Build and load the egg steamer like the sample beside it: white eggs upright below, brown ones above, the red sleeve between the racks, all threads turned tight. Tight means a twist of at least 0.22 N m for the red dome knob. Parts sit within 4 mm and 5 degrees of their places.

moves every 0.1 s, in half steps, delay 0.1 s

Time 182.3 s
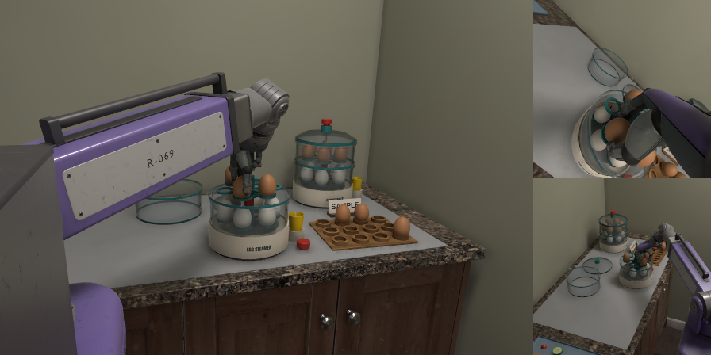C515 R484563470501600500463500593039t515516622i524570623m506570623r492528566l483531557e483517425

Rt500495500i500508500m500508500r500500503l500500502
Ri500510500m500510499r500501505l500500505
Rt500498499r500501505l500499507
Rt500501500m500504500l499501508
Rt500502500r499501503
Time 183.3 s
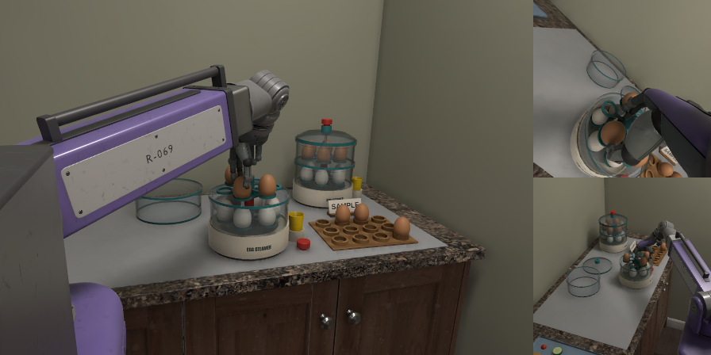C515 R484558470501600500463500593053t515513622i524581623m506582623r492531576l482531569e483514425

R513458477500502500500
R525474467500504500500
R548486476500506500500
R567492498500510500500
R584502531500514500500
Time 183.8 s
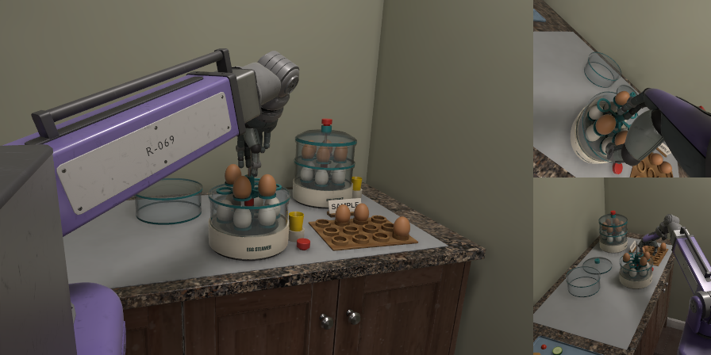C515 R490550465501600501466500594053t515513622i524581623m506582623r492531578l482532570e487507421

R588514557500518500500
R587530574498518499500
R585544580498518499500
R585552580500518500500
R585554577501518498500
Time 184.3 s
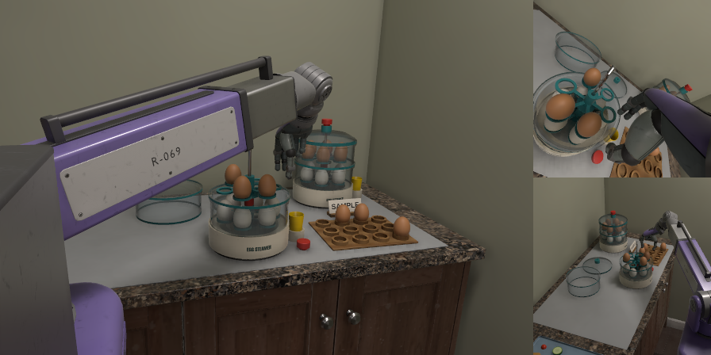C515 R511556480500600499479501598053t515513622i524581623m506582623r491531578l482532570e503510433

R583556576501518498500
R583556576501516498500
R583558576501516498500
R584558574501516498500
R583560573501516498500
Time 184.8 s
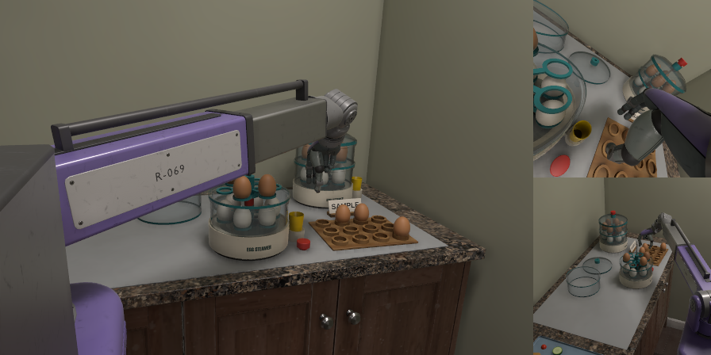C515 R532570498500600499493501600053t515513622i524581623m506582623r491531578l482532570e519521450

R580558573501514498500
R573556569501512498500
R565548560501510498500
R550540546501510498500
R537528534
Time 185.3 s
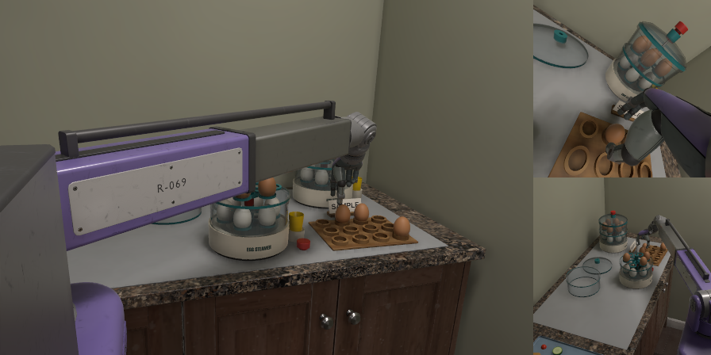C515 R550583514499600499503501600053t515513622i524581623m506582623r491531578l482532570e535532466

R519514517501504498500
R506504505501502498500
hold
hold
hold
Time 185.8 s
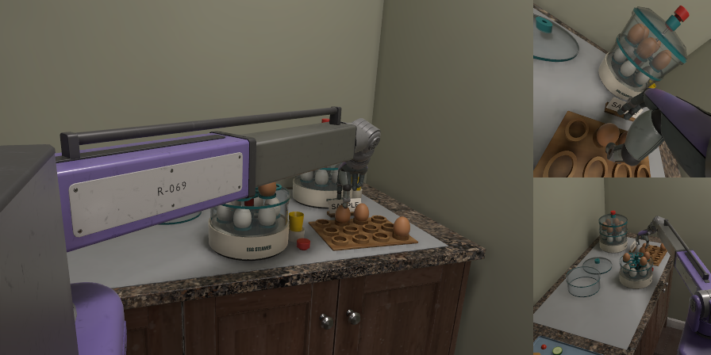C515 R554586517500600500506500600053t515513622i524581623m506582623r491531578l482532570e539536471

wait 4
R497496500
hold
hold
hold
R500520497
R500542497
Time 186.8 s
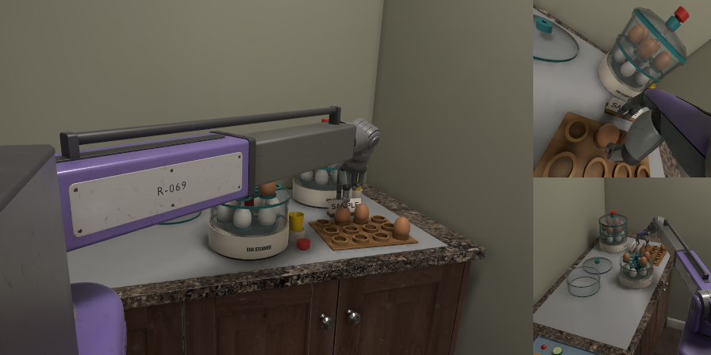C515 R553586518500600500506500600053t515513622i524581623m506582623r491531578l482532570e539536471

R500552497
R500542497
R500526497
hold
hold
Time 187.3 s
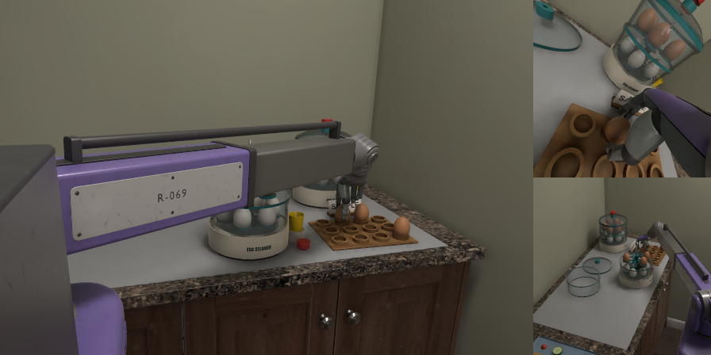C515 R554596517500600500506500600053t515513622i524581623m506582623r491531578l482532570e539544471

hold
Rt500503500i500496500m500496500
Rt500507500i500492500m500493500
Rt500510500i500489500m500490500
Rt500509500i500495500m500494500
Rt500495500i500496500m500494500
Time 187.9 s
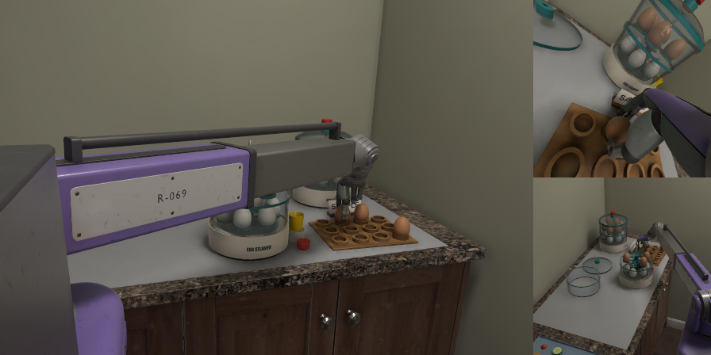C515 R554596517500600500506500600038t515520623i524572623m506573623r491531578l482532570e539544471

Rt500497499i499499500m500499499
Rt500503499i499497500m500497499r500499497l501500498
R498498499t500507498i499496499m500496498r500499496l502499496
Rr500499496
Rt501508498i500493499m500493499r500499496l502500496
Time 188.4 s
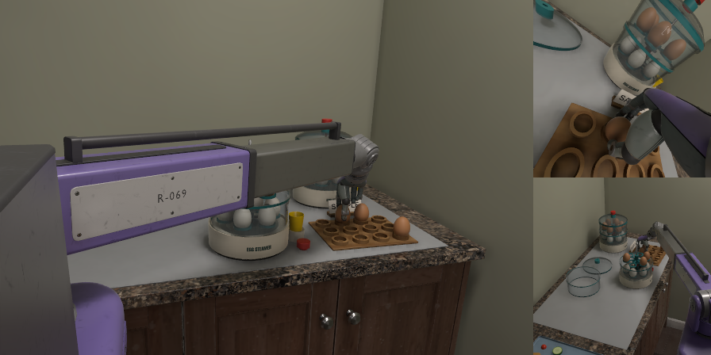C515 R554596517500600500506500600037t515519622i524571623m506571623r492531576l482532568e539544471

Rr500499496l501500496
Rr500499496l501499496
R498492499r500499496l501499496
R498480499r500499496l501500496
R489466494t500507499i499496500m500496499r500499496
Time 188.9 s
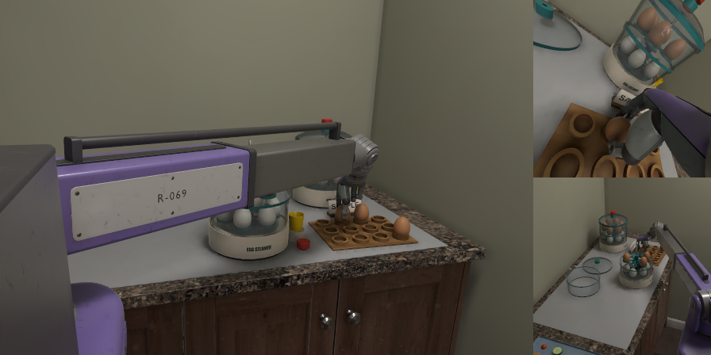C515 R554596518500600500506500600036t515519621i524570623m506569623r492529571l483530561e539544471

R474452491500498500500t500508499r500500496
R453444486500494500500
R432436481500490500500t501509499i499495499r500500497
R414430477500488500500r500500497
R405428473500488500500m500496498l500500499
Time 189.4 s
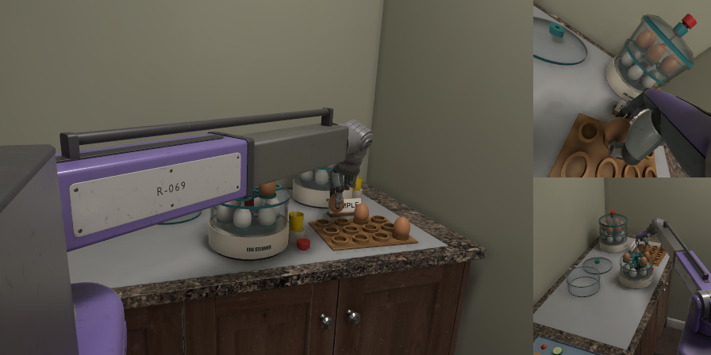C515 R544584515500600500501500600036t515518622i524569623m506569623r492528567l484531558e529532467

R401428472500488500500r500500497
R399430471500488500500
R399430474500488503500
R398432472500488503500
R395440470499488502500
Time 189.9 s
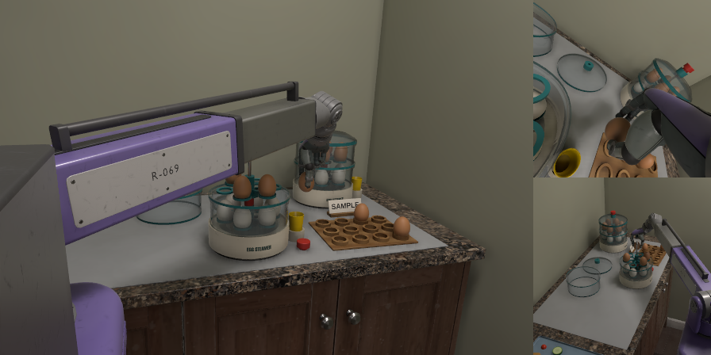C515 R521567509500600500492500600036t515518622i524569623m506569622r492528565l483531556e510518460

R393450466500486500500
R398466465499488502500
R411482468499490502500
R431498472499492502500
R447504480500492500500
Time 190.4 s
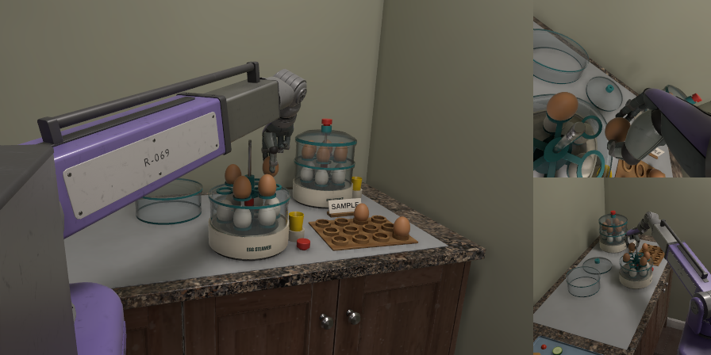C515 R499559502501600500483500599036t515518622i524569623m506569622r492528565l483531556e494512454

R465504486
R483502492
hold
hold
hold
hold
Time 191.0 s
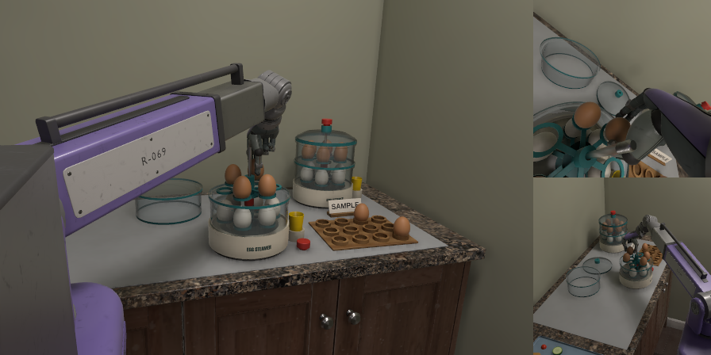C515 R491560499501600500480500598036t515518622i524569623m506569622r492528565l483531556e488513451

R500506500500500503500
R502514501
R502516501500500503500
R502514501
hold
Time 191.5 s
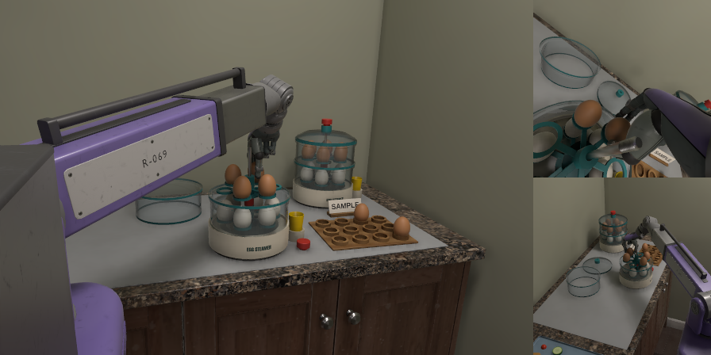C515 R492562499499600500480500598036t515518622i524569623m506569622r492528565l483531556e489515451

hold
hold
Rt500507499i499497500m500497500
Rt500502500i500499500m500499500r500500499
Rt500499500i500500499m500500499r500500501
Ri500501500m500500499r499500500
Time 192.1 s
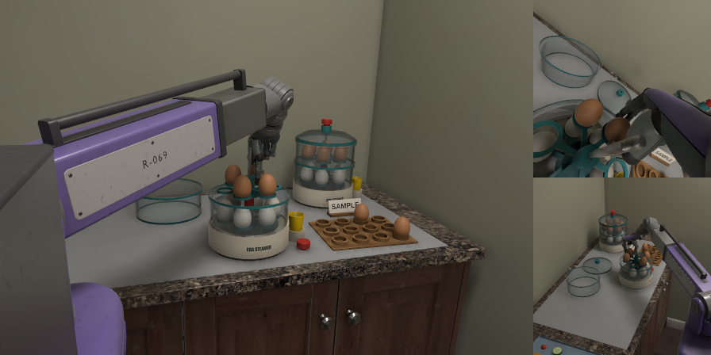C515 R492563499499600500480500598038t515517622i524570623m506570623r492528565l483531556e489516451

Rt500499500i500501500m500501500r500500499
Rt500499500i500501500m500502500r500500499
Rt500497500i500503500m500504500
Rt500494500i500508500m500509500r500500503l500500503
Rt500495500i500510500m500509501r500500505l499500505
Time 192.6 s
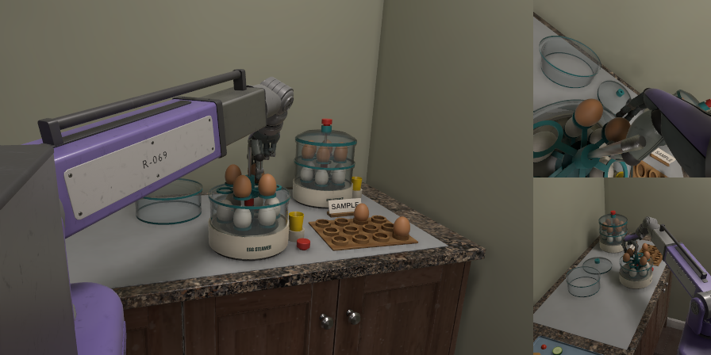C515 R492563499499600500480500598043t515515622i524573623m506573622r492528565l483531557e489516451

Rt500498500i500507500r499502508l499501510
R498496499t500501500m500503500r499502506l500500506
R498480499t500502500r499502505l500501505
R498460499r500501503
R500448497r500501503l500501502
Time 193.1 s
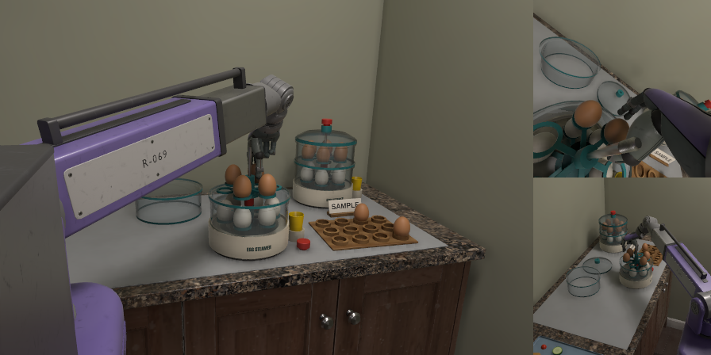C515 R492561499499600500480500598053t515513622i524581623m506581623r491530575l482531566e489515451

R503448500l500501502
R517464501500504500500l500501504
R533484503500508500500r500500501
R553502500500514500500l500500502
R566514500500518500500l500500501
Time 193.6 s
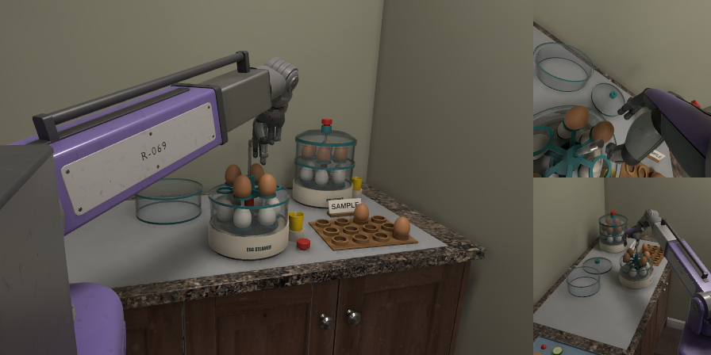C515 R496553499499600500483500599053t515513622i524581623m506581623r491531578l482532570e491508452

R582524497500524500500
R596532496500528500500
R606538496500530500500
R609538495500532497500
R612538495500532497500
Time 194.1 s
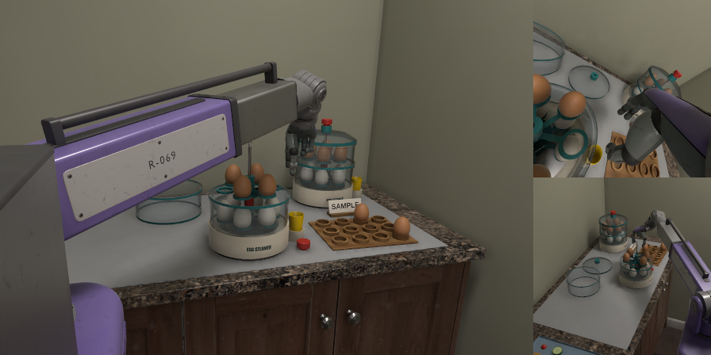C515 R517560499498600500504500600053t515513622i524581623m506581623r491531578l482532570e504513451

R612540495500532497500
R612540495500532497500
R609540495500532497500
R609538495501534498500
R611538497501534498500
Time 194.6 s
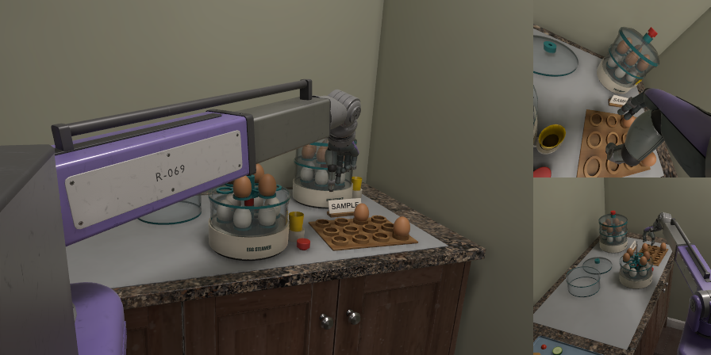C515 R544569498499600500530500595053t515513622i524581623m506581623r491531578l482532570e521520452

R609538495500532497500
R609538495500532497500
R610540494500532497500
R606540496501532498500
R596536496500528497500
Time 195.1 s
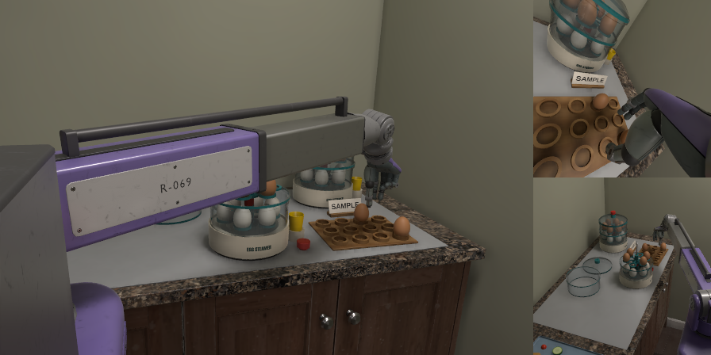C515 R571579497499600500554500584053t515513622i524581623m506581623r491531578l482532570e539529454

R584532496500526497500
R564522496498520499500
R548516496500514500500
R525508497501508498500
R510502497
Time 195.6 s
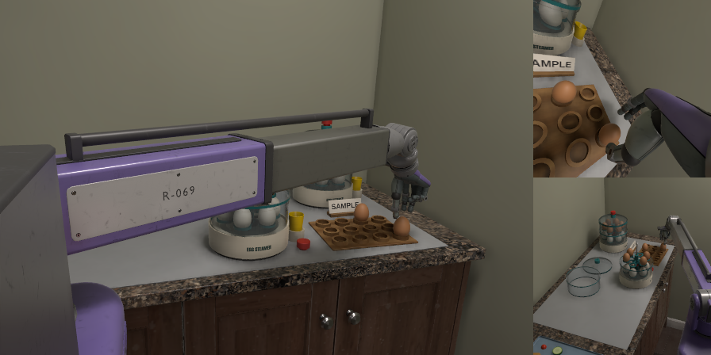C515 R588586496499600500568501573053t515513622i524581623m506581623r491531578l482532570e553535456

R498498499
hold
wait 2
R497520500
R497542500
R497552500
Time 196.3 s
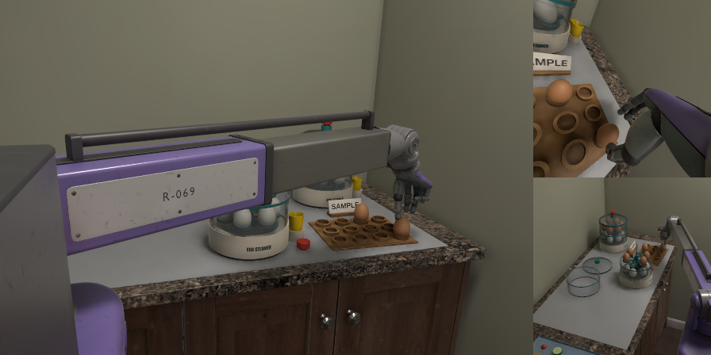C515 R589587496500600500569500573053t515513622i524581623m506581623r491531578l482532570e554537456

R498542499
R498524499
R498508499
hold
hold
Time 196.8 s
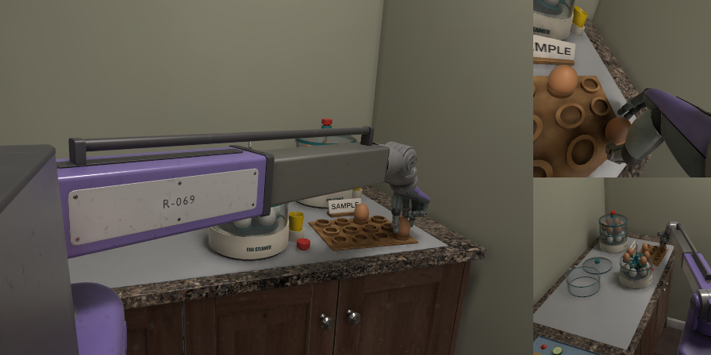C515 R589596496500600500569500573053t515513622i524581623m506581623r491531578l482532570e554544457

hold
Rt500504500i500498500m500497500
Rt500507500i500494500m500493500
Rt500510500i500491500m500490500
Rt500509500i500489500m500490500
Rt500495500i500495500m500496500
Rt500496499m500499500
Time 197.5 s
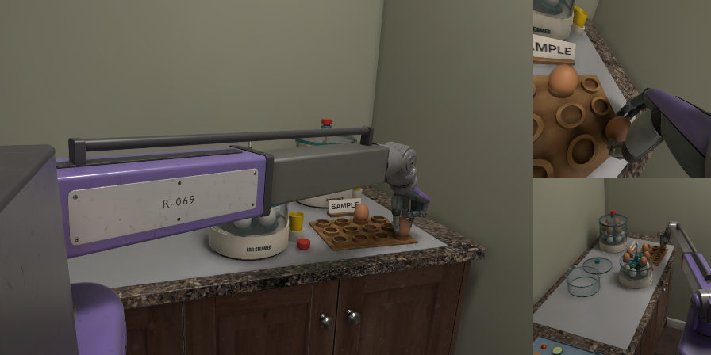C515 R589596496500600500569500573038t515519623i524572623m506572623r491531578l482532570e554544456

Rt500503498i499498499m500498499r500500498l501500500
R498498499t500508498i499495499m500496499r500499496l501499496
hold
Rt500507499i500494499m500495499r500499496l502499496
Rt501508499i500494499m500495499r500499496l502500496
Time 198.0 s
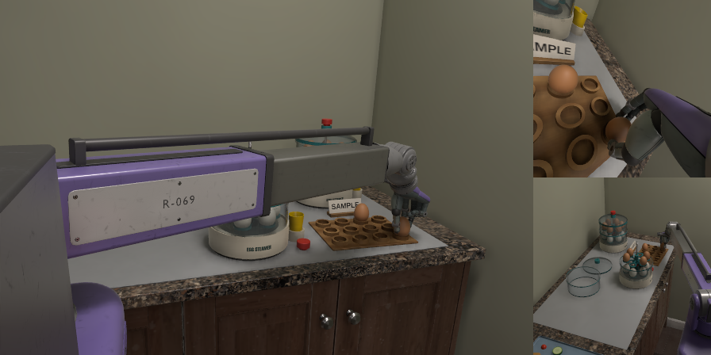C515 R589596496500600500569500573037t515518621i524570623m506570623r492530575l483531566e554544457

Rr500499496l501500496
R498492499r500499496l501499496
R498480499r500499496l500499496
R488466496500502500500r500499496
R470458493500504500500r500499496l500500498
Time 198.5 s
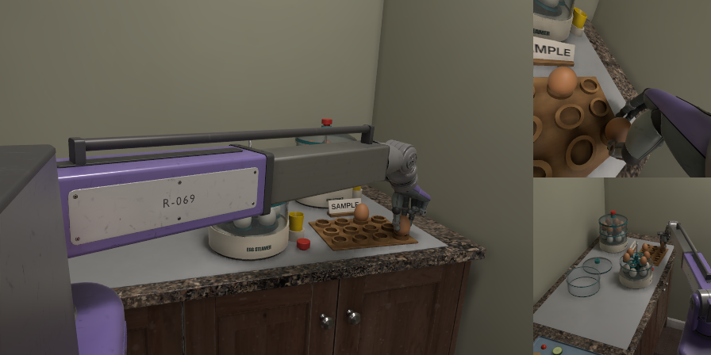C515 R589594496500600500569500573036t515518622i524569623m506570623r492529570l484530560e554543457

R448452488500508500500r500499496l500501498
R428448485500512500500
R412442480500516500500
R404438477500516500500r500501497
R397436477499518502500
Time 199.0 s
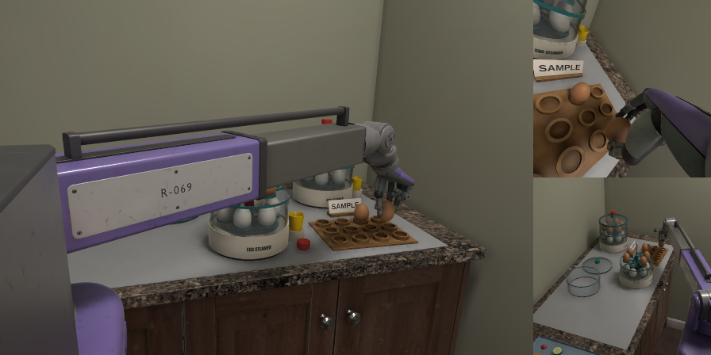C515 R574583493500600500575500566036t515518622i524569623m506570623r492528566l483531557e540534454

R395434476499518502500
R395436476499518502500
R395438476500518500500
R397438477500518500500
R394440477499518502500
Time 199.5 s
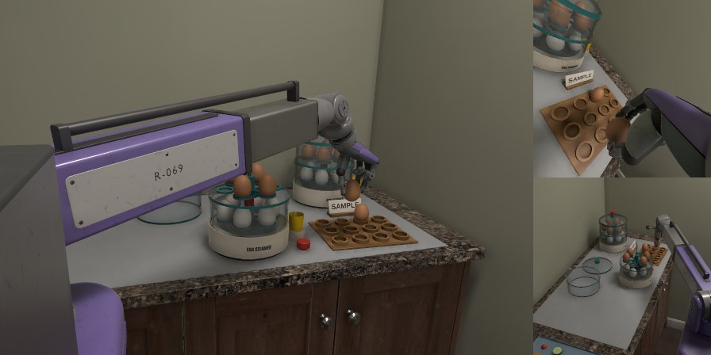C515 R547566487500600501585499553036t515518622i524569623m506570623r492529565l483531557e510519449

R394440477499516502500
R393442476499516502500
R391444475499516502500
R393446476499516502500
R392450473499514502500
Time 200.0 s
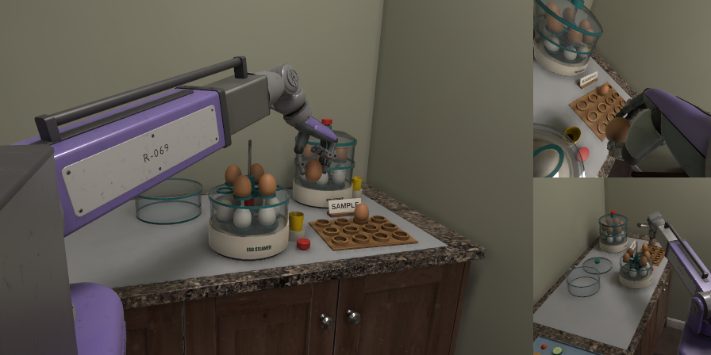C515 R522553481500600500591500541036t515518622i524569623m506570623r492529565l483531557e485508445

R392454470499514502500
R387460469499514502500
R385470470499514502500
R382482473497514500500
R383498479499512502500
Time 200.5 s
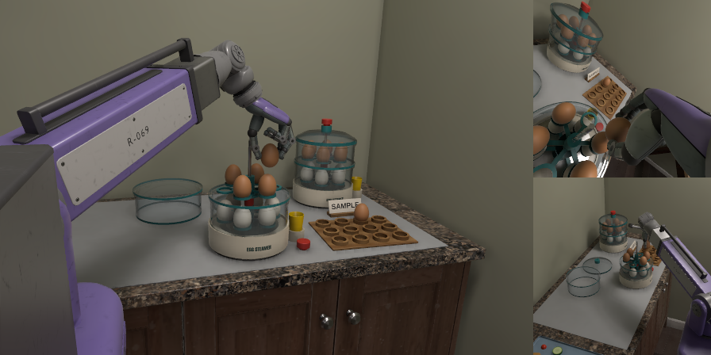C515 R495545474500600500596500530036t515518622i524569623m506569623r492529565l483531557e461502440

R393516489499512502500
R408536502499510502500
R432550516499508502500
R455556529499506502500
R477552530
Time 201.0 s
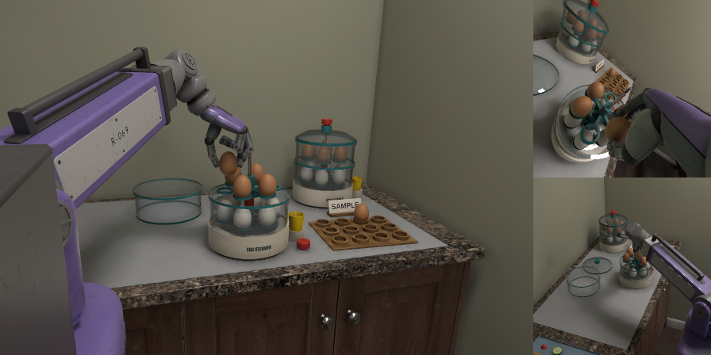C515 R476552475500600500597500522036t515518622i524569623m506569623r492529565l483531557e446507440

R490544530499504502500
R497530520
hold
hold
hold
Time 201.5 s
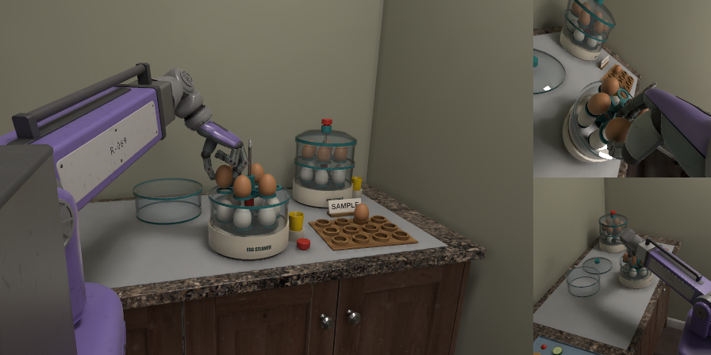C515 R474560480500600499598501520036t515518622i524569623m506569623r492529565l483531557e443514447

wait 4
R503500500
hold
hold
hold
R500506500
R502514501
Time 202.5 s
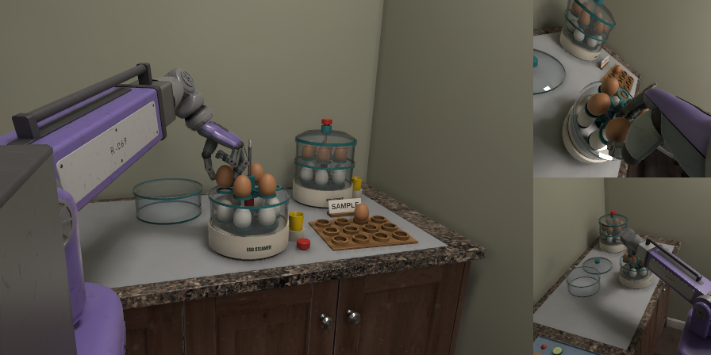C515 R474560480500600499598501520036t515518622i524569623m506569623r492529565l483531557e444514447

R502518501503500500500
R503514500
R501508498
hold
hold
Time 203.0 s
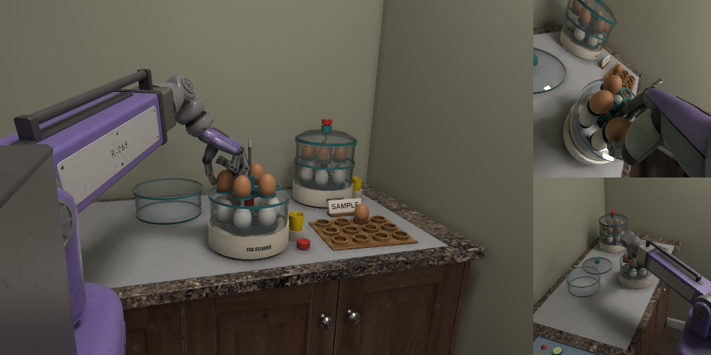C515 R474563480500600501598500520036t515518622i524569623m506569623r492529565l483531557e444517446

hold
Rt501505499i499498500m500498499
Rt500501500i501500500m500501500r500500501
Rt500499500i500501500r500500501
Rm500501500r500500499
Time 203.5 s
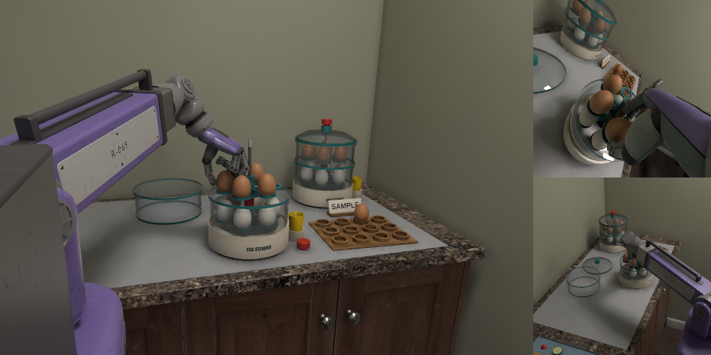C515 R474563480500600501598500520039t515516622i524570623m506570623r492528566l483531557e444517446

Rt500499500i500501500m500501500r500500499
Rt500499500i500502500m500502500
Rt500495500i500505500m500505500r499500500
Rt500494500i500509500m500510500r500500503l499501504
Rt500496500i500508500r499502506l499500506
Rt499500500r500502506l500500510
R500488500t500503500i499503500r500502506l500500506
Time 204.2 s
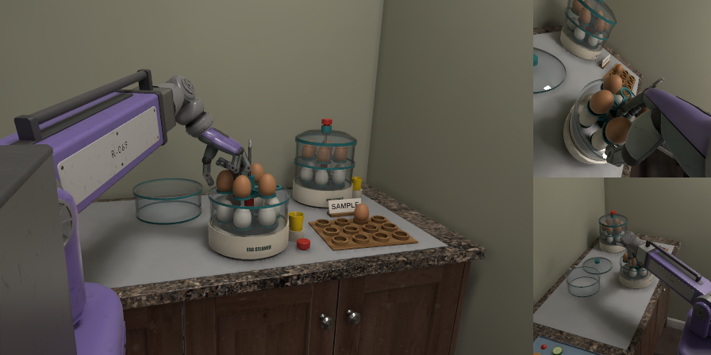C515 R474563480500600501598500520054t515511622i524579623m506580623r492529569l482532560e444517446

R501468498r500502504
R501438498r499501503l500501502
R500412497l500501502
R498398496500498500500r500500502l500501504
R498398493500496500500
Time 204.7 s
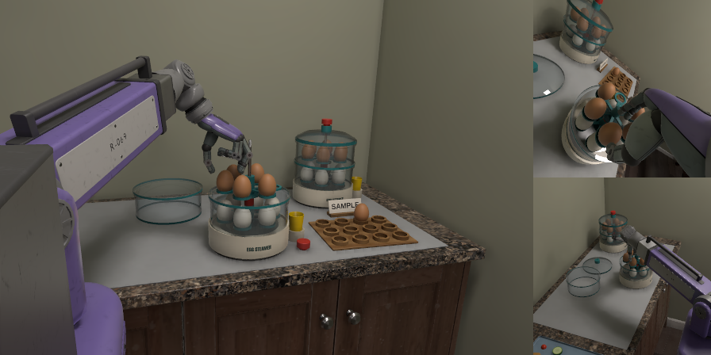C515 R475553480500600501598500520053t515513622i523581623m506581623r491531576l482532567e444509446

R506410495498494499500r500500501l500500503
R521428499498492499500
R547450508500490500500
R573466516500488500500
R593484526500486500500
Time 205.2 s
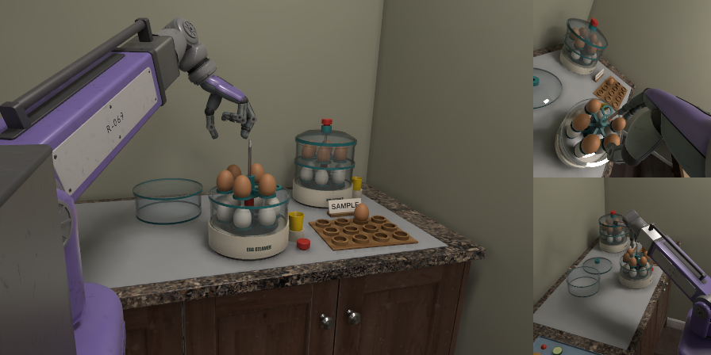C515 R478534480500600500597500525053t515514622i523581623m506581623r491532578l482532570e447493446

R606496533500486500500
R609514538500486500500
R608532540501484498500
R601548542501484498500
R594560542501484498500
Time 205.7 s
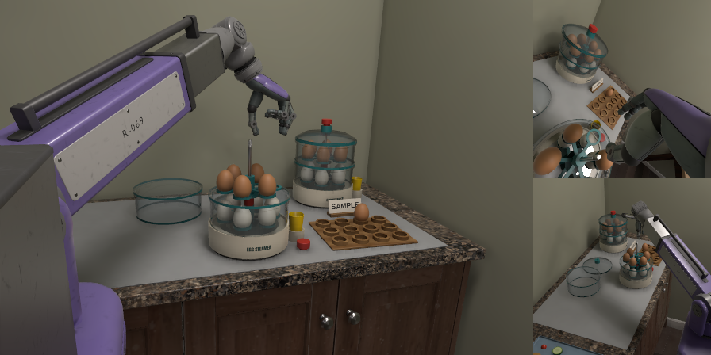C515 R502534488499600500593501537053t515514622i523581623m506581623r491532578l482532570e469492452

R589568545501484498500
R586574546501484498500
R586574546501484498500
R587572544501486498500
R587572544501486498500
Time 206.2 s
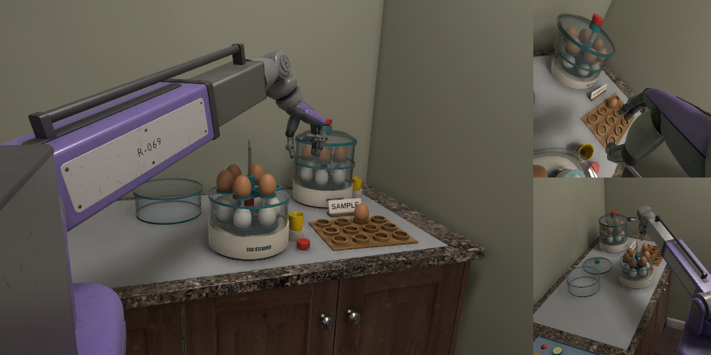C515 R524550499500600499587501549053t515514622i523582623m506581623r491532578l482532570e490505460

R586572546501486498500
R586572546501486498500
R586570546503488500500
R587572544503488500500
R587572544501488498500
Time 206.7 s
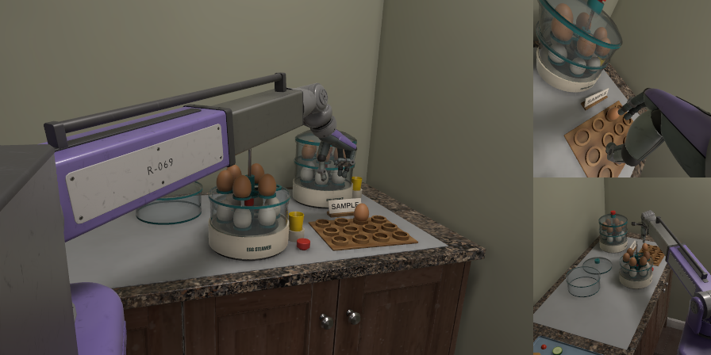C515 R545567509500600499581501559053t515514622i523582623m506581623r491532578l482532570e511519470

R581568542501488498500
R571560536501490498500
R558550529
R543540523500494500500
R527524513
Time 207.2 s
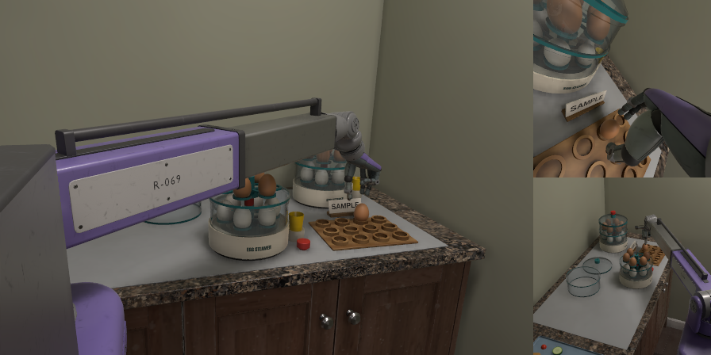C515 R564583519500600499576500565053t515514622i523582623m506581623r491532578l482532570e530533478

R514510505
hold
hold
hold
hold
hold
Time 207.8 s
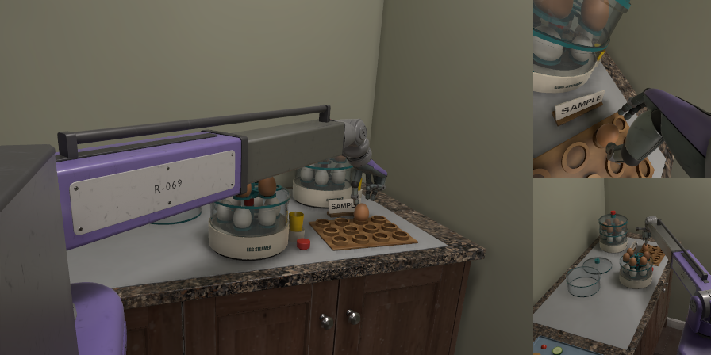C515 R568586521500600499574500567053t515514622i523582623m506581623r491532578l482532570e534536480

hold
R497498498
hold
R497496498
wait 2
R498498499
R498510499
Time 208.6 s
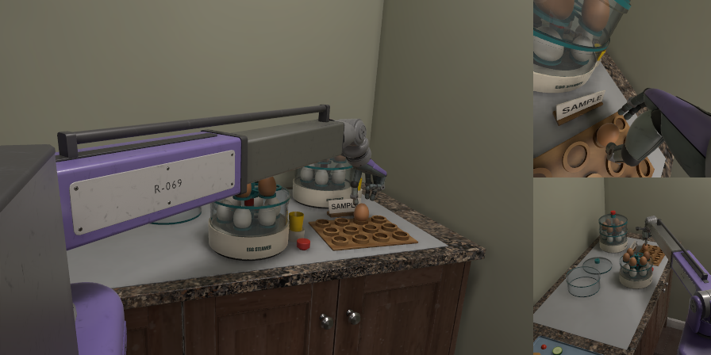C515 R568586521500600499575500567053t515514622i523582623m506581623r491532578l482532570e534536480

R498532499
R498548499
R500546500503500500500
R498534499
R500516497
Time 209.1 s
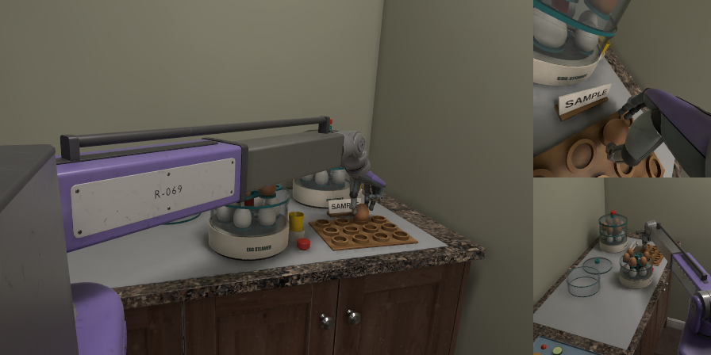C515 R568595521500600500575500567053t515514622i523582623m506581623r491532578l482532570e534542480

hold
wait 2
Rt500503500i500496500m500497500
Rt500507500i500492500m500493500
Rt500510500i500489500m500490500
Rt500509500i500490500m500490500
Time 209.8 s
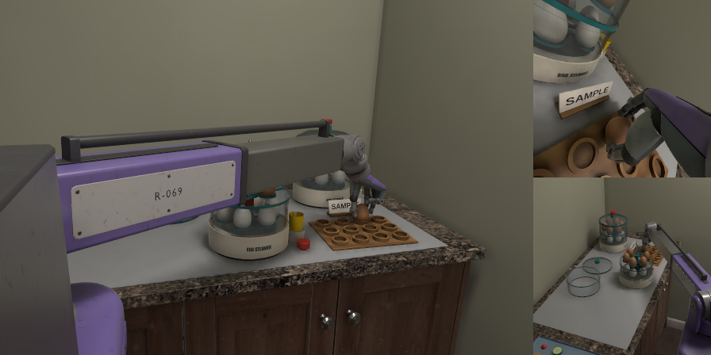C515 R568596521500600501575500567047t515516622i523578623m506578623r491532578l482532570e534544479

Rt500495500i500496500m500495500
Rt500497499i501500500m499500500
Rt500503498i500499499m500499499r500499498l501500499
Rt500508498i499496499m500496498r500499496l502499496
Rt500508499
